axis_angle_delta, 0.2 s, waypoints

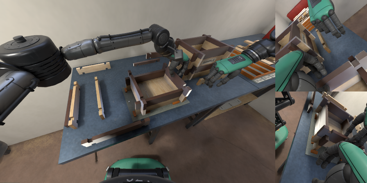R 454 -359 112, -1 1 -100, -3 100 1, 28, tips 15 25 124, 23 68 125, 7 68 126, -10 40 65, -21 39 59. L 513 -190 127, 4 -11 -99, -31 94 -12, 20, tips 15 -28 124, 23 -63 125, 6 -64 125, -10 -40 60, -21 -38 55. Base. Head 0 41. Camera 147 0 421, 65 0 -76, 0 -100 0

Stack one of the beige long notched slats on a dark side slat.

right position: 0.1 -0.1 0.1; rotation: 0.14 -0.07 0.99 0.3; gripper: 2.8; thumb: 0.0 0.0 0.0; index: 0.0 0.1 0.0; middle: 0.0 0.0 0.0; ring: 0.0 0.0 0.0; little: 0.0 0.0 -0.1
left position: 0.0 0.0 2.0; gripper: 2.8; thumb: 0.0 0.3 0.0; index: 0.0 -0.4 0.0; middle: 0.0 -0.4 0.0; ring: 0.0 0.0 0.4; little: 0.0 -0.1 0.1
base: 0.0 0.0 0.0
head: -0.1 -0.1
